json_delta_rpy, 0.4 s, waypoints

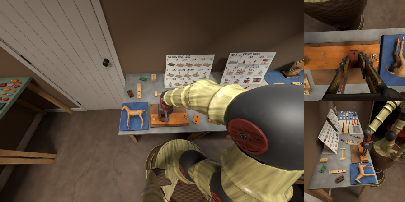R 341 104 68, 0 0 -100, -4 100 0, 34. Base. Head 0 58. Camera 42 192 802, 52 0 -85, 0 -100 0

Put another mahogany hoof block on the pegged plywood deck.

{"arm": {"position": {"x": 14.5, "y": -18.2, "z": 63.3}, "rotation": {"roll": 0.0, "pitch": -0.1, "yaw": -1.6}, "grip": 0.27}, "base": {"forward": 0.0, "left": 0.1, "turn_left": 0.0}}
